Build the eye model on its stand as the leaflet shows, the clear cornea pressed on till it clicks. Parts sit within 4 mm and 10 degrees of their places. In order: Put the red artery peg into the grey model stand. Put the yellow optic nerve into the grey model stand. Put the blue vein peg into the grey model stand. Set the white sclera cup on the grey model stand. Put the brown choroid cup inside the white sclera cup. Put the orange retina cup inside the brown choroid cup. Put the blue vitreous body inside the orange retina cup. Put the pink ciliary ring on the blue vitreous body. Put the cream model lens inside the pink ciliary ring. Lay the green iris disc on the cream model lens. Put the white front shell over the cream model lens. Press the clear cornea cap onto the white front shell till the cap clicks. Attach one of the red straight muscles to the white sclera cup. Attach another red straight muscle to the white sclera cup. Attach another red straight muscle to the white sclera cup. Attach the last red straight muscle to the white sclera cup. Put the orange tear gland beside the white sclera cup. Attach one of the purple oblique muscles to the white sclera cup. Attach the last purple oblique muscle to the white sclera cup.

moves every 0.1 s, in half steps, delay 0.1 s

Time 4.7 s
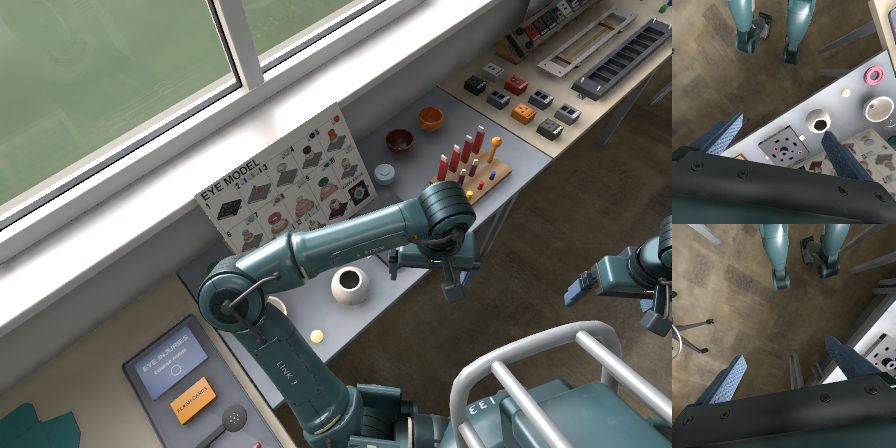C559 R596675314500600500401500511110e661634278 L522670325500600500401500512110e451627304

hold
R500494500 L500494500
R500482500e500482500 L500482500e500482500
R500464500e500464500 L500464500e500464500
R500452500e500454500 L500452500e500454500
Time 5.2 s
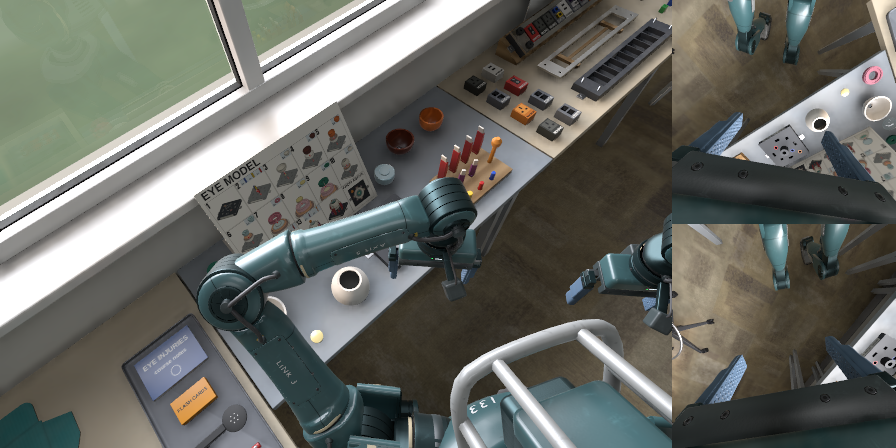C559 R596672314500600500401500511110e661633278 L522667325500600500401500512110e451626304

R500448500e498454500 L500448500e502454500
R500452500e498456500 L500452500e500456500
R500458500e500458500 L500458500e500458500
R500460500e500458500 L500460500e500458500
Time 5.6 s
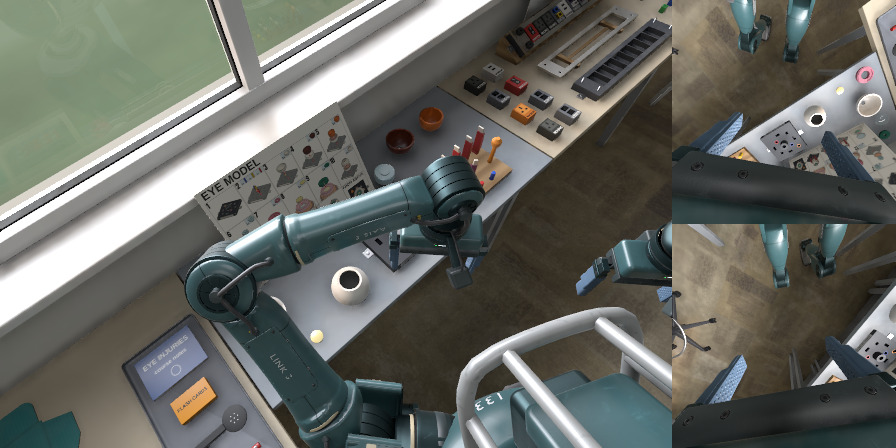C559 R596662313500600500401500511110e661623278 L522657325500600500401500512110e451616303

R500468500e502460500 L500468500e498460500
R500482500e502474500 L500482500e498472502
hold
hold
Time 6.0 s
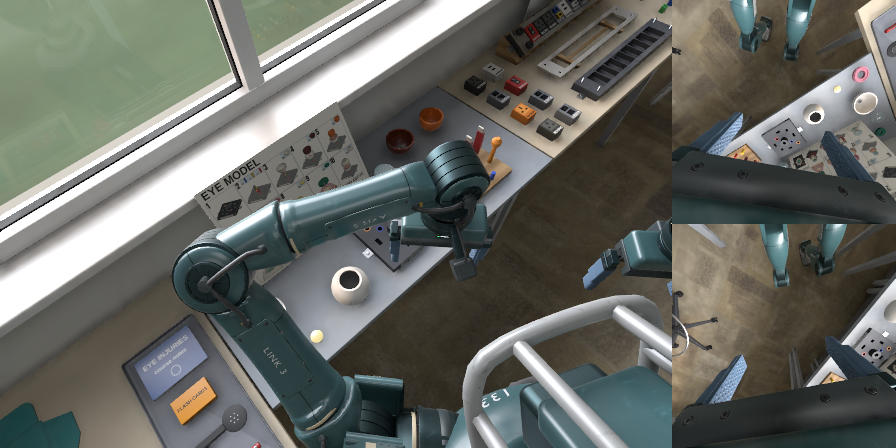C559 R596656313500600500401500511110e661615278 L522651325500600500401500512110e451608304

hold
hold
hold
B502498504
B508494513
